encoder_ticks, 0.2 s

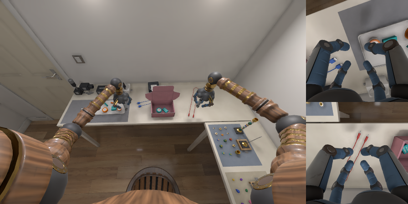R joints 57 68 -95 92 68 -86 -14, 697 -351 185, 0 0 -100, 63 78 0, 35, tips 0 -28 179, 27 0 179, 0 27 179, -27 0 179. L joints 54 44 -78 87 43 -96 -30, 691 322 97, 0 0 -100, -57 82 0, 61, tips 0 40 179, 40 0 179, 0 -40 179, -40 0 179. Torso joints 568. Base. Camera 113 5 945, 60 5 -80, 8 -100 0
2697,2825,964,3095,2821,1074,1887,35,0,-28,179,27,0,179,0,27,179,-27,0,179,2659,2546,1165,3033,2535,957,1706,61,0,40,179,40,0,179,0,-40,179,-40,0,179,568,0,0,2048

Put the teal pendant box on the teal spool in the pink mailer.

2697,2825,964,3095,2821,1074,1887,35,0,-28,179,27,0,179,0,27,179,-27,0,179,2688,2568,1168,2995,2554,977,1628,61,0,40,179,40,0,179,0,-41,179,-40,0,179,568,0,0,2048
